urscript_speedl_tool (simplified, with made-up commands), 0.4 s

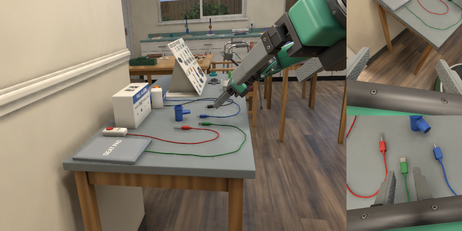R 141 300 1002, -68 71 17, 24 0 97, 29. L 139 84 409, -41 63 66, 89 11 44, 110. Base. Camera 384, -2 32 95, 100 6 0

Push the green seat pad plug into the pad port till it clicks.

right: speedl(in_tool([-0.020, -0.009, 0.125, 0.00, 0.00, 0.00]), a=5)
right: rq_move(196)
left: speedl(in_tool([0.000, 0.000, 0.000, 0.00, 0.00, 0.00]), a=5)
left: rq_move(0)
set_base([0.000, 0.000, 0.000])
